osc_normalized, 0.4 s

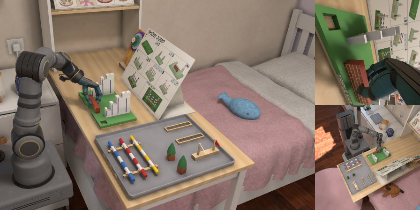R 364 193 47, -2 -53 -85, 100 2 -3, 13, tips 13 25 105, 20 51 105, 6 50 106. Base. Camera -56 -994 796, 46 73 -52, 87 -49 7

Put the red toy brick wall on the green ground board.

[-0.005, 0.000, -0.046, 0.000, 0.000, 0.000, 0.99, 0.000, 0.000, 0.000, 0.000, 0.000, 0.000, 0.000, 0.000, 0.000, 0.000, 0.000, 0.000]
